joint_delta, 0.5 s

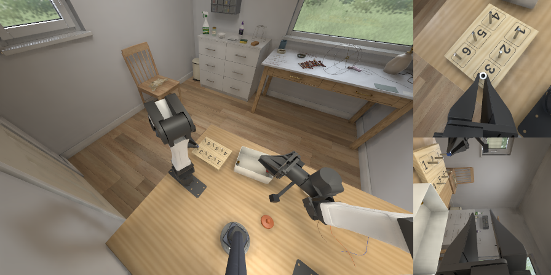R joints 42 7 150 -70 54 81, 259 60 172, 21 98 5, -20 -1 98, 28. L joints -73 -7 142 64 55 39, 208 368 61, 48 -42 -77, -82 -52 -23, 11. Camera -100 49 642, 51 41 -76, 63 -78 0

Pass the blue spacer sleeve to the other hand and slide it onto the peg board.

L533510480509536555490
